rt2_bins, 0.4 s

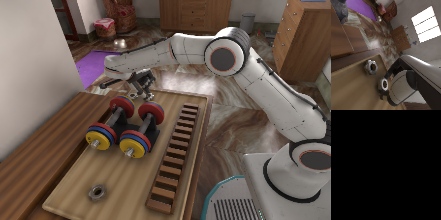R 569 -460 28, -41 -3 -91, 1 -100 3, 20, tips 18 36 176, 23 94 177, 9 61 96, -14 57 86, -30 57 78. Base. Camera 463 332 596, 2 -76 -65, -100 1 -4

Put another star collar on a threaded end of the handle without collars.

0 129 128 143 129 126 130 245 128 127 129 128 128 128 128 129 124 128 129 125 127 129 125 128 128 128
